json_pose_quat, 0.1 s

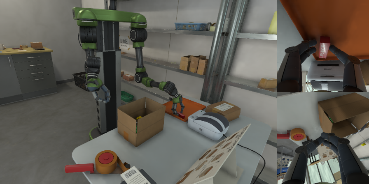R 509 -273 258, 45 38 -81, -20 92 33, 0, tips 0 -4 145, 12 4 146, -12 6 146. L 570 325 28, 34 -1 -94, 4 100 0, 33, tips 0 26 145, 12 -24 146, -12 -25 146. Base. Camera 1298 -577 666, -76 52 -39, 55 84 4
{"right": {"position": [0.509, -0.273, 0.258], "rotation": [0.249, -0.057, 0.949, 0.186], "gripper": 0.000, "thumb": [0.000, -0.004, 0.145], "index": [0.012, 0.004, 0.146], "middle": [-0.012, 0.006, 0.146]}, "left": {"position": [0.570, 0.325, 0.028], "rotation": [0.172, 0.022, 0.985, -0.004], "gripper": 0.033, "thumb": [0.000, 0.026, 0.145], "index": [0.012, -0.024, 0.146], "middle": [-0.012, -0.025, 0.146]}, "base": [0.000, 0.000, 0.000]}

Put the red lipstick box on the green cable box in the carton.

{"right": {"position": [0.509, -0.273, 0.257], "thumb": [0.000, -0.003, 0.144], "index": [0.012, 0.002, 0.145]}, "left": {"gripper": 0.029, "thumb": [0.000, 0.023, 0.145], "index": [0.012, -0.020, 0.146], "middle": [-0.012, -0.021, 0.146]}}
